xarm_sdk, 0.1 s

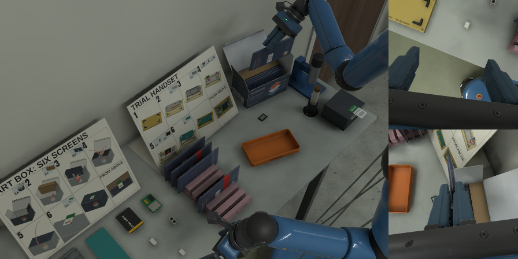R 462 -472 302, 48 47 -74, 77 -64 9, 9. L 419 293 230, 47 0 -88, -26 -96 -14, 94. Base. Camera 311 774 1390, 20 -58 -79, -94 -33 0
right.set_servo_cartesian([462.2, -471.9, 302.5, 173.2, -41.5, 54.8])
right.set_gripper_position(77)
left.set_servo_cartesian([418.8, 292.6, 229.6, -171.0, -26.9, -19.3])
left.set_gripper_position(850)
base.move(0.0, 0.0, 0.0)

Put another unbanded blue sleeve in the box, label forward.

right.set_servo_cartesian([469.5, -476.1, 264.4, 176.7, -40.3, 52.5])
right.set_gripper_position(66)
left.set_servo_cartesian([418.8, 292.2, 229.8, -170.9, -26.9, -19.3])
base.move(0.0, -0.2, 0.0)
